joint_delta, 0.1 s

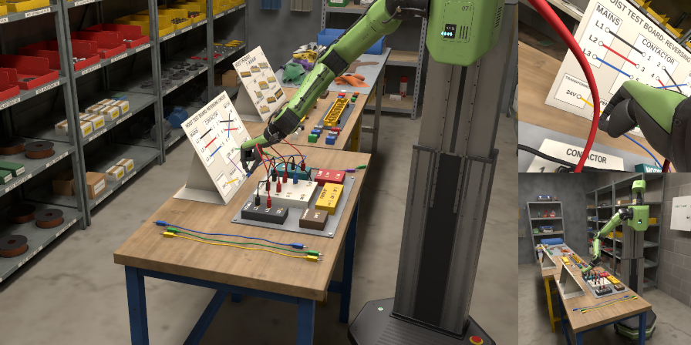R joints -23 46 80 -59 107, 266 -586 883, 7 -8 -99, 5 -100 8, 0, tips 15 40 123, 17 53 123, 7 45 63, -10 43 56. Torso joints 912. Base. Camera 1863 373 1676, -80 -46 -40, -50 86 1

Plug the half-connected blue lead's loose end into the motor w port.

R488510517490518500t503517493i503485493m500500500r500500500
